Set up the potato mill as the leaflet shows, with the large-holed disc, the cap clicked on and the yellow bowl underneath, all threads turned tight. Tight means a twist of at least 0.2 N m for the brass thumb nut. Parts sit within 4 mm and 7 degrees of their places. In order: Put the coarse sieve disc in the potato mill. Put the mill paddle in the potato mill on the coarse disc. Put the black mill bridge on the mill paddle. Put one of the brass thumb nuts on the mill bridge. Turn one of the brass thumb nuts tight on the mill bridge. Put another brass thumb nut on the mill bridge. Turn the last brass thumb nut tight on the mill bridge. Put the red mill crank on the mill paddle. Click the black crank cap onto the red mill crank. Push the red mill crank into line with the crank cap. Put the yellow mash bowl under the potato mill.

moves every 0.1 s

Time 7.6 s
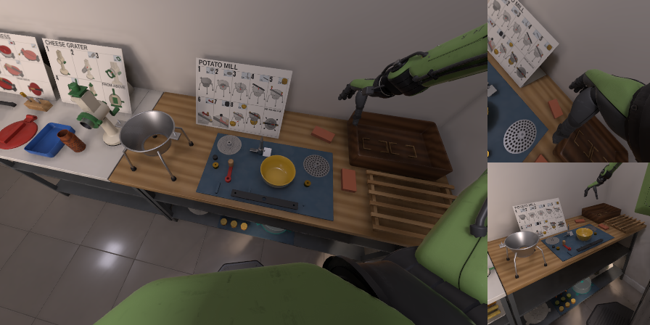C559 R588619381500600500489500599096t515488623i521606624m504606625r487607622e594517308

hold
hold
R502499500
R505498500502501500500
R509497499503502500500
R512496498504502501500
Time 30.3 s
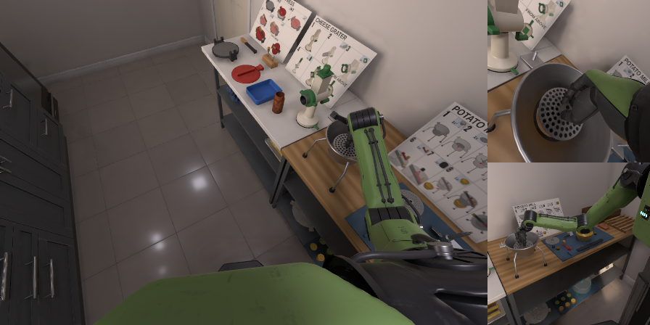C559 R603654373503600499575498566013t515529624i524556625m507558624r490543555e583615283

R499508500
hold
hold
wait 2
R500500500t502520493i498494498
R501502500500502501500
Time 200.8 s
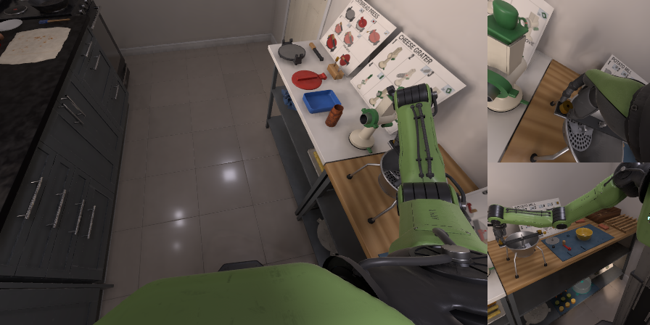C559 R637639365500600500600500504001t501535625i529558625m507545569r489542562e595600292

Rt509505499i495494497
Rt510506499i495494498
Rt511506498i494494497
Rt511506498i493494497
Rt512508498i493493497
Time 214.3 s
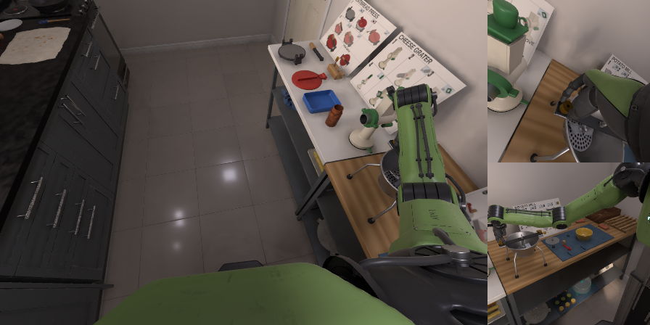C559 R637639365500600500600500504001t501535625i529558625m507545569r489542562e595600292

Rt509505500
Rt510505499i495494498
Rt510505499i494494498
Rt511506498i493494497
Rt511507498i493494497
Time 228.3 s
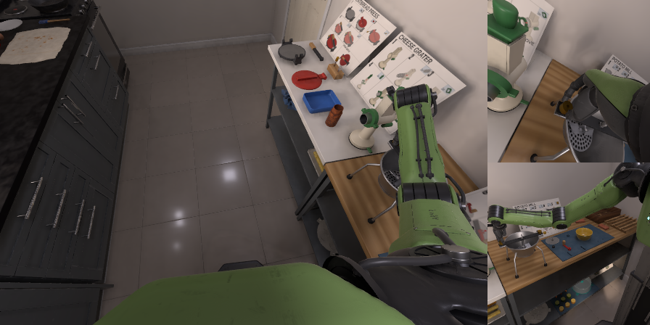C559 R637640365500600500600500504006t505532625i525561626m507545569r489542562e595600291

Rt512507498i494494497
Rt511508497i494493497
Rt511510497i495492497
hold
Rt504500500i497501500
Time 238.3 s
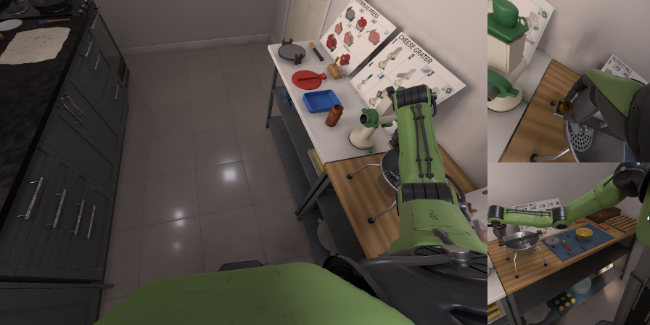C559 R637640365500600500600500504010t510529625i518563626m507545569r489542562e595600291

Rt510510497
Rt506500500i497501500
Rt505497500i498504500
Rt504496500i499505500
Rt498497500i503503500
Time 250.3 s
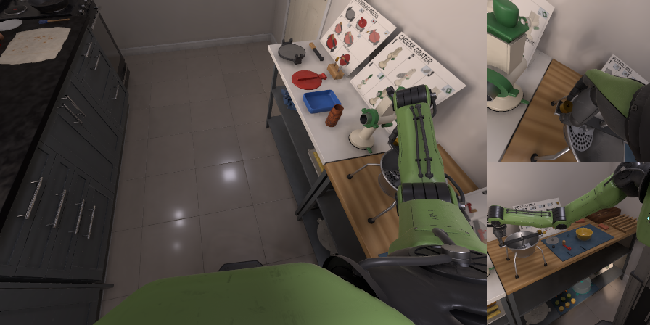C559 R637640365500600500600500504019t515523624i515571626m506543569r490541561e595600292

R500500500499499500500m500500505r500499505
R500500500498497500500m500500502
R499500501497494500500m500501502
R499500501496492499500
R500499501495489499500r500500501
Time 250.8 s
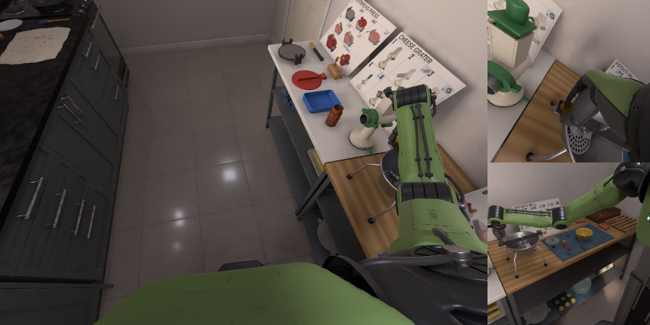C559 R637640365501600495599500513020t515523624i515571626m506544574r490541565e595600292

R500499501493487499500
R500499502492485499500
R499500502492484498500
R499500502492483497500
R498500501493483497500
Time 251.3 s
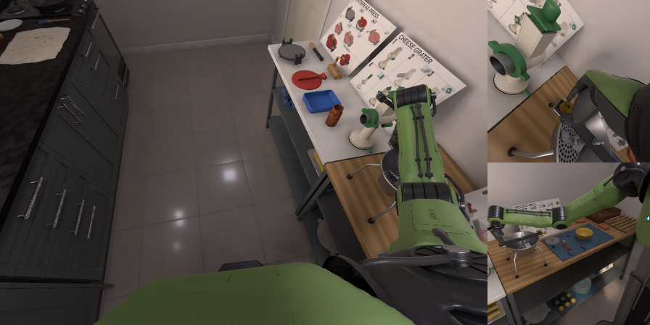C559 R637640365508598482592500540020t515523624i515571626m506544574r490541566e595600292

R498500501493483496500
R498500501493483496500
R499500501493483496500
R499500502493483495500
R498500501494483495500
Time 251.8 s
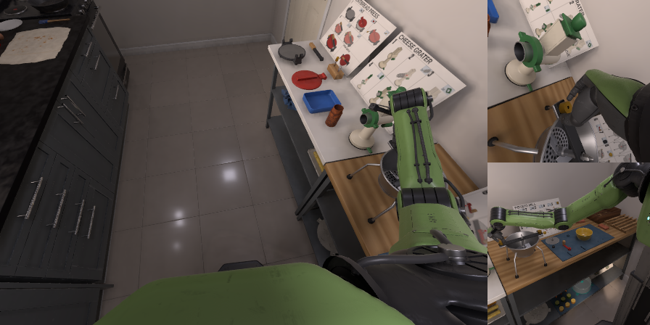C559 R637640366522594474575500566020t515523624i515571626m506544574r490541566e595601289

R498500501494483494500
R498500500494483494500
R498500500494483493500
R497501500495483493500
R497501500495484493500
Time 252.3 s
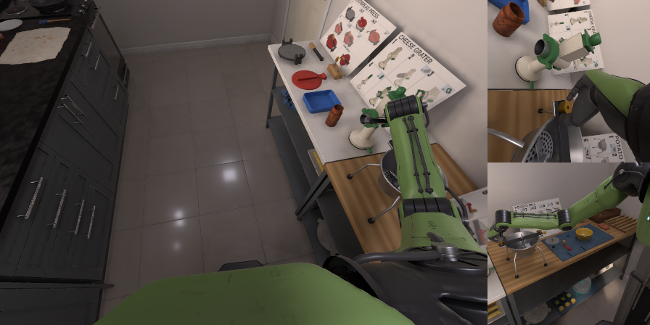C559 R637640366540588474554500584020t515523624i515571626m506544574r490541566e596604284

R497501500496484492500
R498500500496484492500
R497501499496484491500
R497501499497483491500
R497502499498483491500
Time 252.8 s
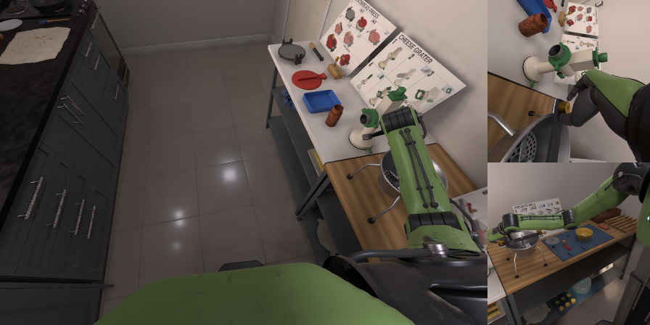C559 R636640366561578485524500597020t515523624i515571626m506544574r490541566e599606277

R498501499498484491500
R498501498498484491500
R498502498499484491500
R498502498500483491500
R498502498501483491500
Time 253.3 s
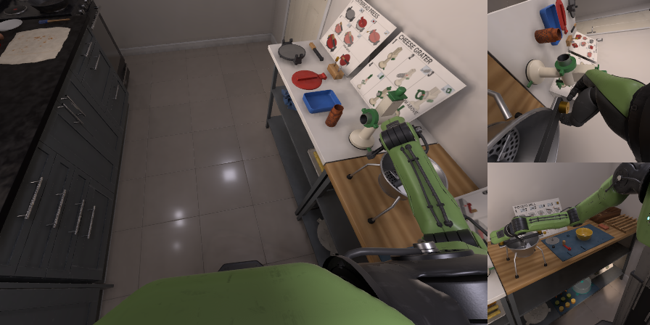C559 R636640366575566504495500600020t515523624i515571626m506544574r490541566e603605268

R498502497501483492500
R499501497501483492500
R499501497501483493500
R499502497502483494500
R500502497502482495500
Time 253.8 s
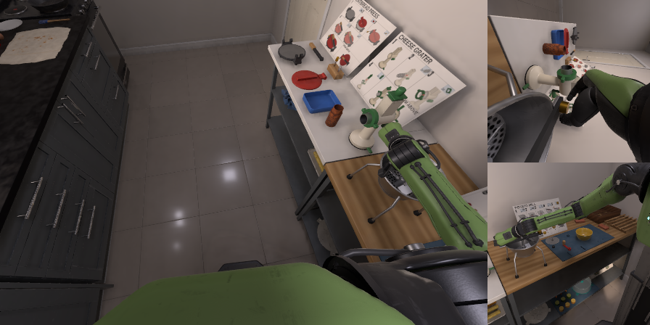C559 R636640365578555529465500594020t515523624i515571626m506544574r490541566e610600258

R501501496502482495500
R501501496502482496500
R500500496502482497500
R500500497502483498500
R501500497501484498500
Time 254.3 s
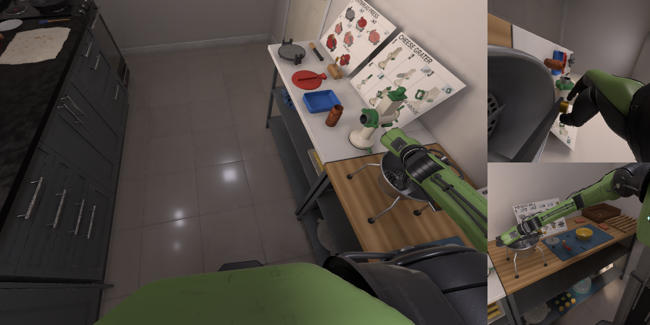C559 R635640365568549555437500578020t515523624i515571626m506544574r490541566e617590252

R501501497501487499500
R501500498501490499500
R501500499501493499500
hold
hold
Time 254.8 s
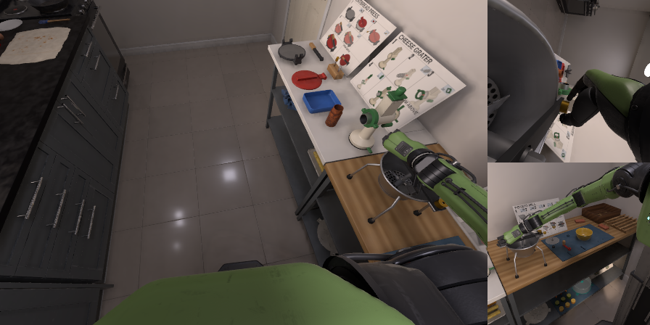C559 R636640364561547564427500569020t515523624i515571626m506544574r490541566e619586251

R499500500500500500500
hold
Rt500505500i500494500
hold
Ri500494500
Rt500499500i500494500
Ri500494500
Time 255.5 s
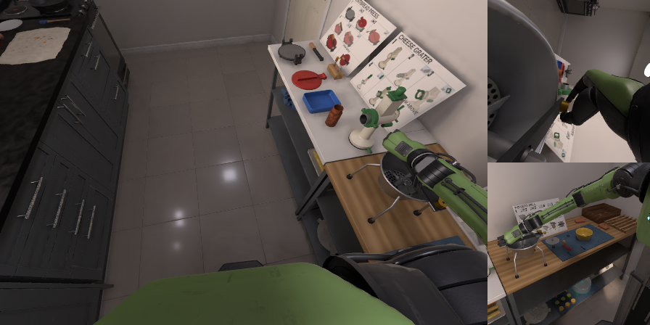C559 R636640364561547564427500569014t515525624i515564626m506544574r490541566e619586251

Rt500502500i500497499
Rt502518496i503483494m500500499r500500498
Rt503532488i505471486m500500497r500500497
Rt504539483i507464481
Rm500500497r500500497
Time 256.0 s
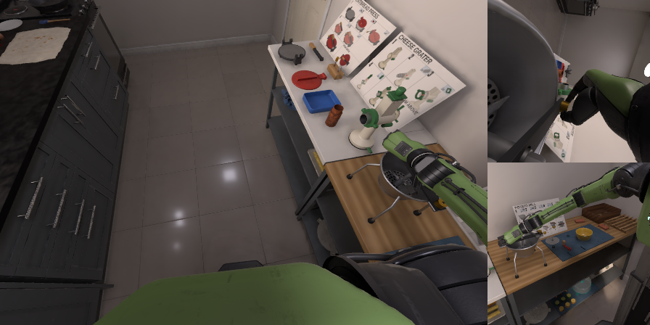C559 R635640364561547564427500569010t516528624i517562625m506544571r490541564e619586251

Ri506464480m500500497r500500497
Rt504533486i506468484m500500497
Rt503530489i505471487m500500497r500500497
Rt503530488i505470486r500496502
R501499501
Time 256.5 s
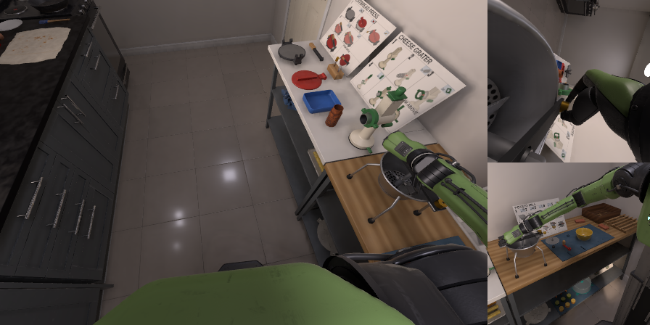C559 R635640364561547564427500569010t515528624i516562625m507544567r490538561e619586251

Rm500500499
Rr500497503
Rr500497503
Rr501497503
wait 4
R500500502499508501500
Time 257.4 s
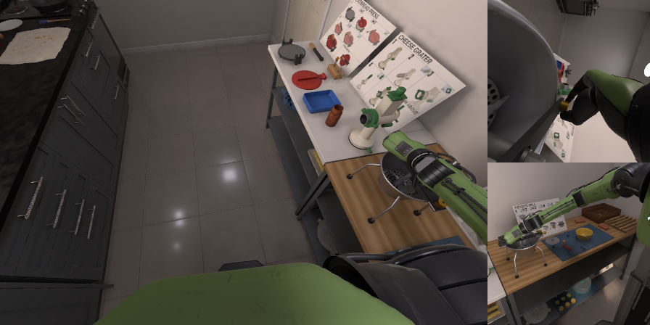C559 R636640364561547564427500569010t516528624i517562625m507544566r491533566e619586252

R499500504498515502500
R499500504498519502500
R498500504498518502500
R499499503498518502500
R499499503498517503500
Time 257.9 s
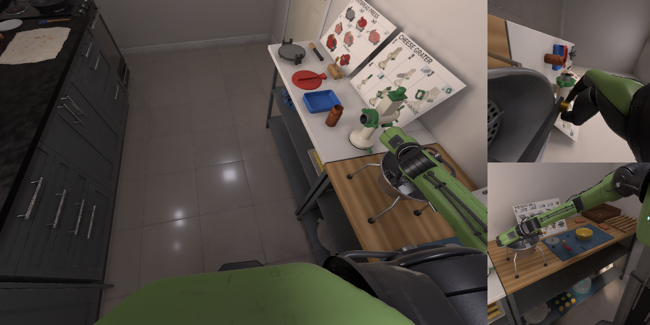C559 R636640365575551542451500587010t514527624i517561625m507544566r491533566e615594254

R499499503498517504500
R499499503498517505500
R499498502498515505500
R500498502498512504500
R500498501499508502500
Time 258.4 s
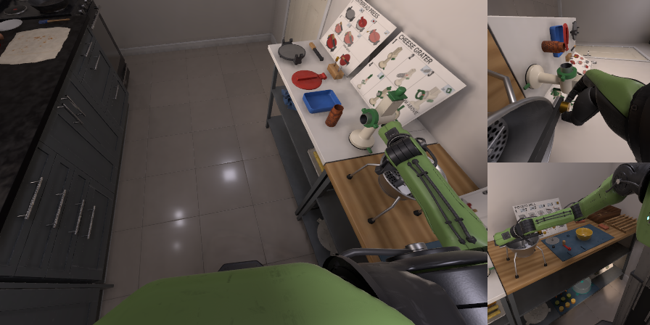C559 R635640365578558522474500596010t513527624i517560625m507544566r491533566e608602260

hold
hold
Rt504524492i502478491
Rt502508498i501492498
Rt500499500i500501500
Rt501498500i501502500
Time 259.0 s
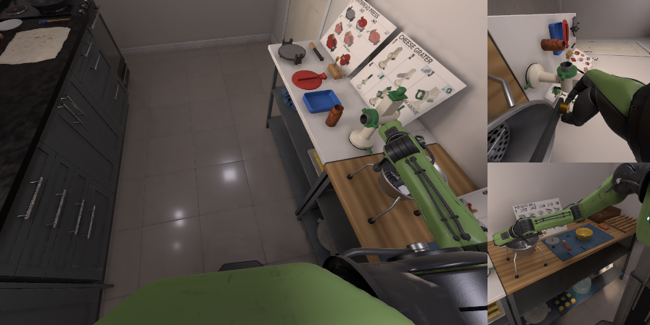C559 R635640365578559518478500598013t512524625i517561625m507544566r491533566e608602261

R500499499t500498500i500503500
R500500500500500500500t500497500i500503500
R500500500t501495500i499509500m500500504r500503500
Rt502497500i499509501m500500506r499504500
Rt502499500r499505500
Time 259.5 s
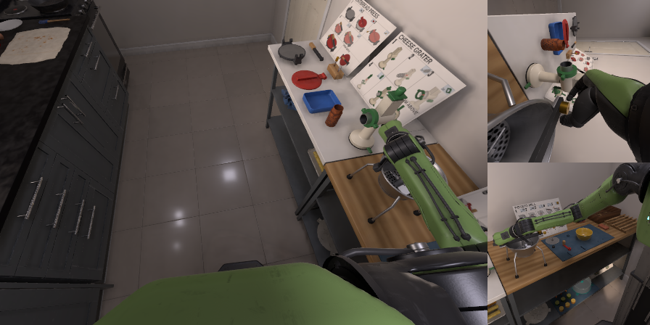C559 R635640365578559518478500598022t513520624i516570625m507544570r491536566e607602261

Rt502501500i499502500m500500504r499504500
hold
hold
Rr500501500
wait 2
R497492500500501500500
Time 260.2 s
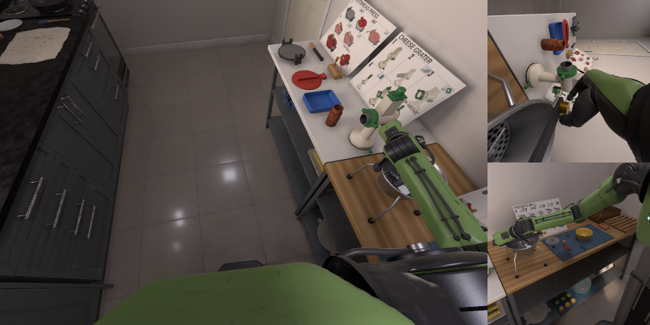C559 R635640365579559518478500598022t515521624i515572625m507544574r490540566e608602261

R494484499500503499500
R492480496501504500500
R490482492502506502500
R490487487502508505500
R490492482503510507500
